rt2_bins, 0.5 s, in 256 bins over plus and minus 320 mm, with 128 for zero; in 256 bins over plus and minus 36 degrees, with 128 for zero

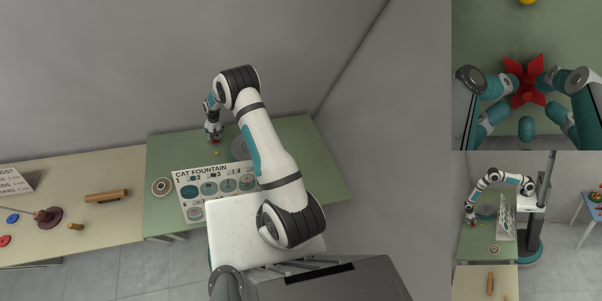R 638 131 56, 0 0 -100, 83 55 0, 38, tips 0 -26 146, 25 -8 146, 16 22 146, -16 22 146, -26 -8 147. Base. Head -10 60. Camera 9 176 956, 49 -9 -87, -17 -98 0

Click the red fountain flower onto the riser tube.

0 128 129 120 128 128 128 218 128 131 128 126 129 128 127 126 128 129 126 128 131 129 128 128 128 128 128 128
